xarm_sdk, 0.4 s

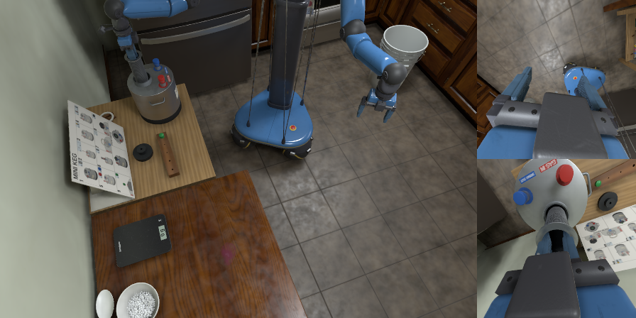R 557 -566 351, 0 0 -100, 91 42 0, 26. L 526 472 265, 0 0 -100, 0 -100 0, 94. Base. Camera 1453 220 1250, -50 -18 -85, -30 95 -3
right.set_servo_cartesian([557.4, -566.3, 350.6, 180.0, 0.0, 114.6])
right.set_gripper_position(231)
left.set_servo_cartesian([526.1, 472.0, 264.7, 180.0, 0.0, 0.0])
left.set_gripper_position(850)
base.move(0.0, 0.0, 0.0)

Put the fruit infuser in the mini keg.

right.set_servo_cartesian([556.4, -565.5, 288.7, 179.9, 0.0, 114.6])
right.set_gripper_position(259)
base.move(-0.2, -0.1, 0.0)
